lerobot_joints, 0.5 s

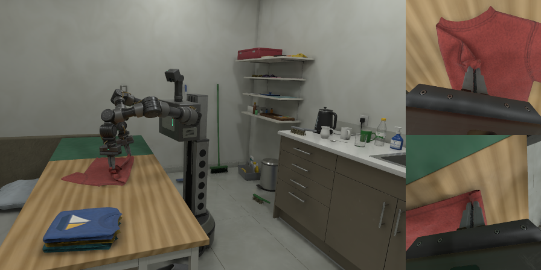R joints 108 -3 -116 93 -54 30 121, 442 30 43, -25 10 -96, -89 36 27, 4. L joints 109 22 -129 65 -73 28 -4, 632 327 70, -5 6 -100, 71 -69 -8, 4. Torso joints 626. Base. Camera 998 1833 592, -53 -82 -21, -84 53 4
{"right_j1.pos": 107.5, "right_j2.pos": -2.7, "right_j3.pos": -116.0, "right_j4.pos": 92.8, "right_j5.pos": -54.2, "right_j6.pos": 29.9, "right_j7.pos": 120.8, "right_grip.pos": 3, "left_j1.pos": 108.6, "left_j2.pos": 21.8, "left_j3.pos": -129.0, "left_j4.pos": 65.0, "left_j5.pos": -72.8, "left_j6.pos": 28.3, "left_j7.pos": -3.7, "left_grip.pos": 3, "t1.pos": 626.0, "forward.pos": 0.0, "left.pos": 0.0, "turn_left.pos": 0.0}

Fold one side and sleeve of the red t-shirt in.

{"right_j1.pos": 110.0, "right_j2.pos": -5.3, "right_j3.pos": -113.5, "right_j4.pos": 100.4, "right_j5.pos": -56.2, "right_j6.pos": 22.1, "right_j7.pos": 129.1, "right_grip.pos": 4, "left_j1.pos": 115.5, "left_j2.pos": 34.4, "left_j3.pos": -123.7, "left_j4.pos": 85.1, "left_j5.pos": -74.2, "left_j6.pos": 22.3, "left_j7.pos": 19.8, "left_grip.pos": 4, "t1.pos": 626.4, "forward.pos": 0.0, "left.pos": 0.0, "turn_left.pos": 0.0}
